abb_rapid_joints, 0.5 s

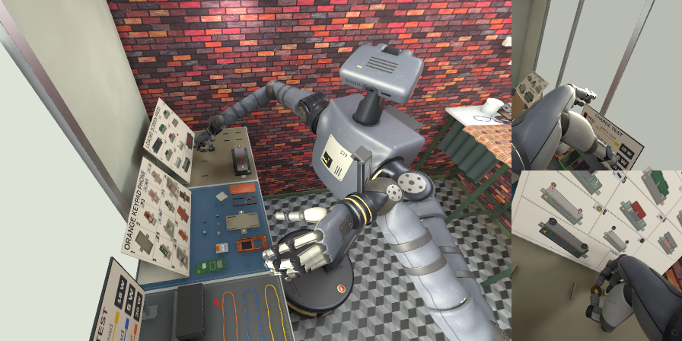R joints -12 77 -10 88 48 -38 49, 457 -606 903, 0 0 -100, 87 -50 1, 7, tips 18 31 107, 18 61 108, 6 45 64, -10 41 58, -22 41 52. L joints 73 68 -33 143 -142 88 -60, 484 245 1409, 80 -46 -38, -58 -73 -35, 96, tips 15 12 123, 21 -106 124, 4 -106 125, -13 -107 122, -28 -104 102. Torso joints 799. Base. Camera 613 428 1805, -29 -63 -72, -91 40 1
T_ROB_R: MoveAbsJ [-12.2,77.3,-10.2,87.6,48.0,-37.6,48.6], vmax, fine, tool0;
T_ROB_R: g_MoveTo 7.4;
T_ROB_R: Set_thumb [18.1,30.6,106.8];
T_ROB_R: Set_index [18.2,61.5,108.0];
T_ROB_R: Set_middle [6.2,44.5,64.0];
T_ROB_R: Set_ring [-9.5,41.0,57.5];
T_ROB_R: Set_little [-21.6,40.9,51.6];
T_ROB_L: MoveAbsJ [73.1,67.6,-33.1,143.5,-141.6,88.3,-59.7], vmax, fine, tool0;
T_ROB_L: g_MoveTo 96.0;
T_ROB_L: Set_thumb [15.0,12.0,123.1];
T_ROB_L: Set_index [21.1,-105.6,124.2];
T_ROB_L: Set_middle [4.0,-106.2,125.3];
T_ROB_L: Set_ring [-12.6,-106.9,121.5];
T_ROB_L: Set_little [-28.1,-104.4,102.2];
Set_torso [798.8];
Set_base [0.0,0.0,0.0];

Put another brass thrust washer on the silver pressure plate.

T_ROB_R: MoveAbsJ [-2.3,102.5,-41.2,105.6,17.5,-24.4,96.3], vmax, fine, tool0;
T_ROB_R: g_MoveTo 0.0;
T_ROB_R: Set_thumb [18.2,33.8,104.4];
T_ROB_R: Set_index [19.1,56.0,105.6];
T_ROB_R: Set_middle [6.3,44.6,63.8];
T_ROB_R: Set_ring [-10.0,41.5,57.1];
T_ROB_R: Set_little [-21.3,40.9,51.4];
T_ROB_L: MoveAbsJ [73.3,67.4,-33.1,143.7,-141.5,88.8,-59.7], vmax, fine, tool0;
